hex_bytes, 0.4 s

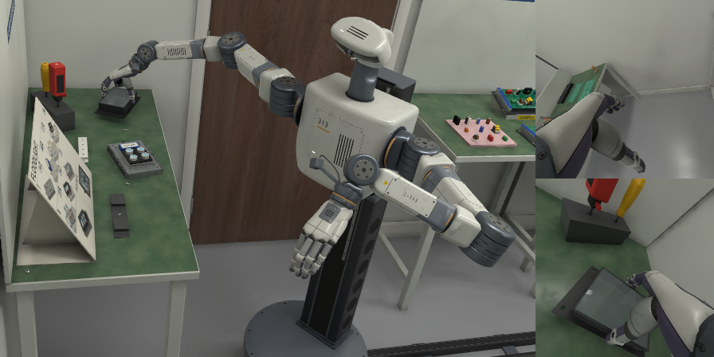R -395 1075 2140, 0 100 1, -99 0 15, 90, tips 15 -5 125, 24 100 125, 7 99 125, -10 41 57, -22 41 52. L 225 885 1109, 0 100 0, 64 0 77, 96, tips 15 12 123, 21 -106 124, 4 -106 125, -13 -107 122, -28 -104 102. Base. Camera 1130, 8 53 84, 99 -14 0

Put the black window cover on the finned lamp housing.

B666476957F980662038A8008008007FE7F48008008008007FC80F7F97FA8117F1800800800800800800000800800800800800800800800800800800800800800800800800800
